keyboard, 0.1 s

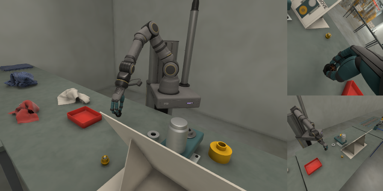R -109 354 644, 0 100 0, -41 0 -91, 17, tips 13 24 104, 19 53 106, 4 53 105. Base. Camera 1308, 1 38 92, 100 -3 0

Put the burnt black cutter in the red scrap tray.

> a26 f3 w10 e4 x15
